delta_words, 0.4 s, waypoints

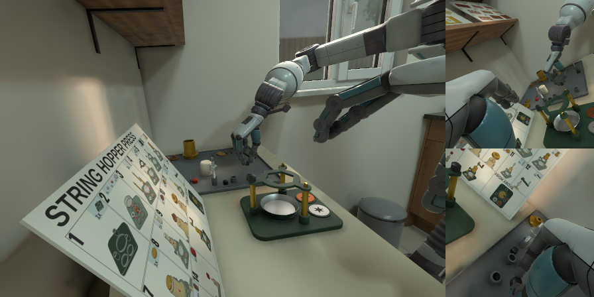R 69 270 703, -1 100 0, -91 -1 -41, 3, tips 21 39 153, 24 71 155, 9 55 79. L 198 110 251, -27 90 35, 54 45 -71, 119, tips 21 14 152, 30 -130 154, 6 -130 154. Base. Camera 344, -2 30 95, 100 7 0

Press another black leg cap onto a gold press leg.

R right 29 up 57 near 80 ccw 3 close 3t501513497i502487496m500500499 L right 0t500500500i500500500m500500500 B500500500
